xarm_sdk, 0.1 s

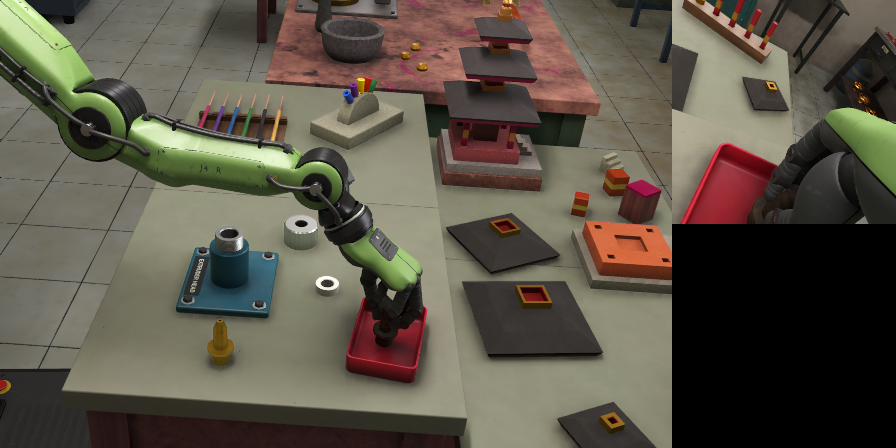R 691 -354 54, 0 0 -100, 90 -44 0, 8, tips 15 34 124, 25 54 125, 7 60 126, -10 44 55. Base. Camera 518 -1207 749, 9 84 -54, 100 -7 6
arm.set_servo_cartesian([690.5, -353.7, 53.6, -180.0, -0.2, 63.8])
arm.set_gripper_position(72)
arm.move_thumb(15.0, 34.0, 124.1)
arm.move_index(24.7, 54.1, 125.4)
arm.move_middle(6.7, 60.2, 125.9)
arm.move_ring(-10.0, 43.7, 55.5)
base.move(0.0, 0.0, 0.0)

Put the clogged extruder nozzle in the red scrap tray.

arm.set_servo_cartesian([690.6, -353.9, 53.5, -180.0, 0.0, 63.6])
arm.set_gripper_position(0)
arm.move_thumb(16.0, 39.0, 122.1)
arm.move_index(23.7, 52.1, 124.4)
arm.move_middle(6.6, 57.2, 123.9)
arm.move_ring(-10.0, 43.7, 55.4)
base.move(0.2, 0.0, 0.0)
